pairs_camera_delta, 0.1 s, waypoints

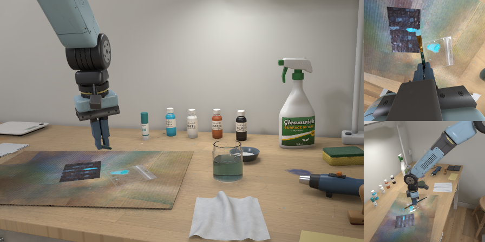R -197 53 920, 5 93 36, 91 -19 37, 8. Camera 357, -5 -97 -23

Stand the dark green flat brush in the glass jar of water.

position x=+3 y=-4 z=+0 rotation rx=-1.3 ry=-0.2 rz=-1.1 grip=-8
